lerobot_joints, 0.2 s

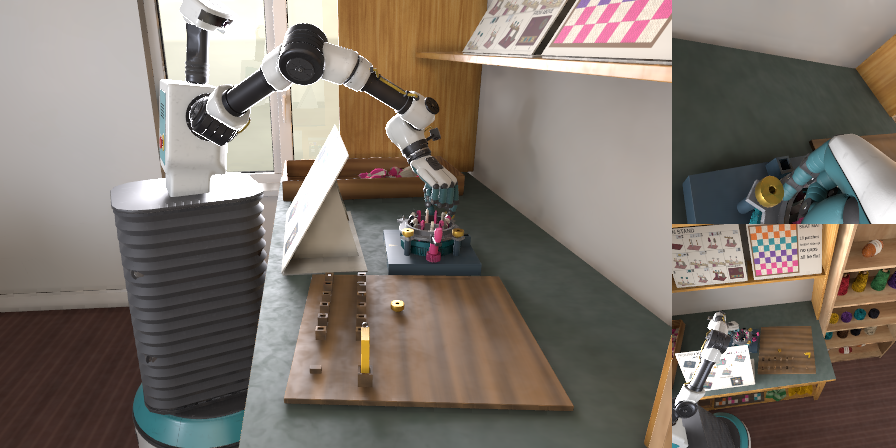R joints -28 131 83 -90 52 -89, 497 -536 93, 0 0 -100, 32 -95 1, 19, tips 15 24 124, 14 73 126, 7 44 74, -10 40 66, -22 39 59. Torso joints 237. Base. Camera -188 -1459 477, 38 86 -34, 91 -41 -2
{"j1.pos": -27.5, "j2.pos": 131.2, "j3.pos": 82.8, "j4.pos": -90.3, "j5.pos": 51.5, "j6.pos": -88.6, "grip.pos": 20, "thumb_x.pos": 15.4, "thumb_y.pos": 24.0, "thumb_z.pos": 124.3, "index_x.pos": 13.9, "index_y.pos": 72.9, "index_z.pos": 125.7, "middle_x.pos": 6.7, "middle_y.pos": 43.7, "middle_z.pos": 73.6, "ring_x.pos": -9.9, "ring_y.pos": 40.2, "ring_z.pos": 66.1, "little_x.pos": -21.6, "little_y.pos": 38.7, "little_z.pos": 59.4, "t1.pos": 237.1, "forward.pos": 0.0, "left.pos": 0.0, "turn_left.pos": 0.0}

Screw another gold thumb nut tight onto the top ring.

{"j1.pos": -28.9, "j2.pos": 130.2, "j3.pos": 78.6, "j4.pos": -88.2, "j5.pos": 50.6, "j6.pos": -92.9, "grip.pos": 16, "thumb_x.pos": 15.2, "thumb_y.pos": 23.8, "thumb_z.pos": 124.3, "index_x.pos": 14.5, "index_y.pos": 64.1, "index_z.pos": 124.9, "middle_x.pos": 6.7, "middle_y.pos": 43.7, "middle_z.pos": 73.7, "ring_x.pos": -9.9, "ring_y.pos": 40.2, "ring_z.pos": 66.3, "little_x.pos": -21.4, "little_y.pos": 38.7, "little_z.pos": 59.5, "t1.pos": 237.0, "forward.pos": 0.0, "left.pos": 0.0, "turn_left.pos": 0.0}
